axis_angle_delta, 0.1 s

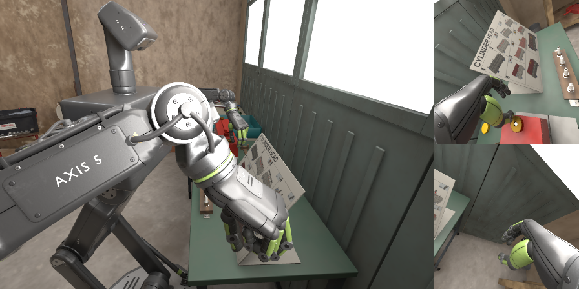R 413 -324 1136, -1 0 -100, 100 1 -1, 25, tips 15 27 124, 24 67 126, 6 67 125, -10 40 66, -21 39 60. L 319 373 1006, 0 0 -100, -71 70 0, 36, tips 10 -24 123, 24 -75 125, 6 -75 125, -10 -40 66, -21 -39 60. Base. Camera 400 -566 1403, -16 90 -40, 98 19 3

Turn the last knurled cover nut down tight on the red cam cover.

right position: -0.1 -0.1 0.0; rotation: 0.64 -0.77 -0.02 0.1; gripper: 2.5; thumb: 0.0 0.0 0.0; index: 0.0 0.0 0.0; middle: 0.0 0.1 0.0; ring: 0.0 0.0 0.0; little: 0.0 0.0 0.0
left position: -1.8 -0.4 0.0; rotation: -0.36 0.18 0.91 0.3; gripper: 3.5; thumb: 0.7 -0.1 0.0; index: 0.0 0.1 0.1; middle: 0.0 0.1 0.0; ring: 0.0 0.0 -0.1; little: 0.0 0.0 0.0
base: 0.0 0.0 0.0
